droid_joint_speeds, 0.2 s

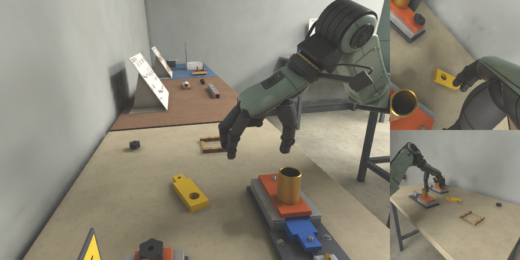R joints -53 6 119 -32 -99 23, 441 305 123, 7 -21 -98, 97 23 2, 94, tips 20 1 149, 30 114 150, 8 114 150, -13 48 80. Torso joints 705. Camera 461 799 351, 21 -91 -35, -98 -20 -6

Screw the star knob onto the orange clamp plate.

[0.61, 0.11, -0.10, 0.34, 0.22, -0.27, 0.34, 0.000, 0.035, 0.000, 0.005, -0.035, 0.001, 0.000, -0.036, 0.000, 0.000, 0.000, 0.000, 0.000]
